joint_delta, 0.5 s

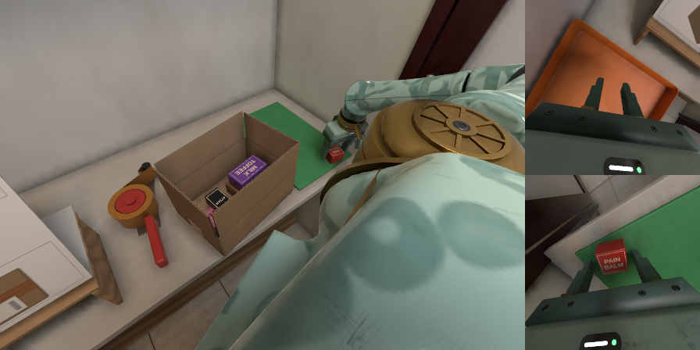R joints 99 120 -120 105 94 -65 42, 199 -628 38, 12 -10 -99, 57 82 -1, 69. L joints -22 67 38 126 100 -100 -128, 389 459 184, 43 -1 -90, 0 -100 1, 32. Torso joints 337. Base. Head -57 50. Camera 107 -64 548, 34 -54 -77, -84 -54 0

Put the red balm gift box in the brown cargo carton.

R502490480491488522505494 B500500500 E500500
